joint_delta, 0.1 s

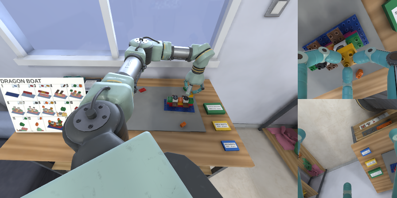R joints 113 35 -80 105 -116 136 115, 426 -154 382, 0 0 -100, 0 100 0, 142, tips 0 -82 147, 71 41 147, -71 41 147. L joints 89 55 -95 84 -121 102 -39, 537 389 126, 0 0 -100, 81 -59 0, 22, tips 0 19 132, 17 -9 132, -17 -9 132. Torso joints 335. Base. Head 59 46. Camera 68 70 611, 35 60 -72, 86 -51 0

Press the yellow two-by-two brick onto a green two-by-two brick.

R500500500500500500501500i500500500 L488476502482498490511485t500495497i494503496m506503496 B500500500
